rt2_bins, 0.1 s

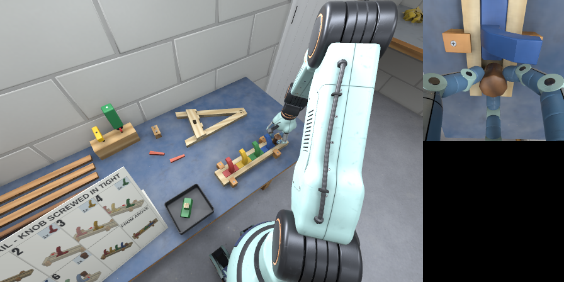R 319 -351 61, 0 0 -100, 91 -42 0, 27, tips 0 -21 146, 18 11 146, -19 11 146. Base. Camera 34 173 760, 49 -30 -82, -51 -86 0

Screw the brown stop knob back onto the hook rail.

0 128 128 127 128 129 133 233 128 128 128 128 128 128 128 128 128 128 128 128
